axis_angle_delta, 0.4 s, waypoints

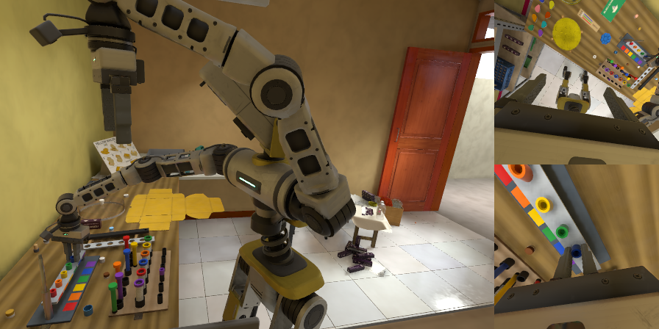R 525 -469 63, 1 0 -100, 79 -62 0, 18. L 440 77 611, 0 0 -100, 0 -100 0, 110. Base. Camera 515 575 693, -55 -79 -27, -83 55 7

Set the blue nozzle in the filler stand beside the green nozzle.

right position: 0.0 0.0 0.0; rotation: -0.87 0.46 -0.18 0.3; gripper: 3.5
left position: 0.0 0.0 0.0
base: 0.0 0.0 0.0
